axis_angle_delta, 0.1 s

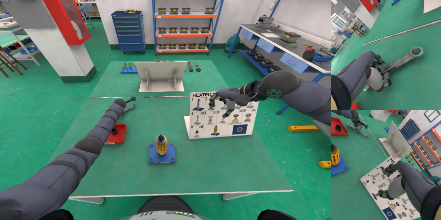R 469 -233 308, 0 1 -100, 87 50 1, 52, tips 15 13 124, 23 80 125, 7 81 125, -10 40 66, -21 39 60. L 716 337 9, 6 5 -100, -77 -63 -8, 6, tips 18 -31 106, 18 -61 109, 6 -44 68, -10 -41 61, -21 -40 55. Base. Head 0 48. Camera 129 0 686, 67 0 -74, 0 -100 0

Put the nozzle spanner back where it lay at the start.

right position: 0.0 0.0 0.0; gripper: 5.2; thumb: 0.0 0.0 0.0; index: 0.0 0.0 0.0; ring: 0.0 0.0 0.0; little: 0.1 0.0 -0.1
left position: 0.0 0.0 -1.0; rotation: 0.41 -0.89 0.20 0.1; gripper: 0.0; thumb: 0.0 -0.2 -0.1; index: 0.1 0.4 -0.2; middle: 0.0 0.0 -0.1; ring: 0.0 0.0 0.0; little: 0.0 0.0 0.0
base: 0.0 0.0 0.0
